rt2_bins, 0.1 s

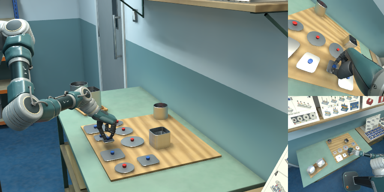R 139 -468 875, 1 0 -100, 28 -96 0, 3, tips 15 34 124, 16 59 125, 7 45 63, -10 41 57, -22 41 51. Base. Camera -1221 -682 1510, 95 4 -32, 3 -100 -2

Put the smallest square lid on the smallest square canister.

0 128 114 137 128 128 129 255 128 128 128 128 128 128 128 128 128 128 128 128 128 128 128 128 128 128
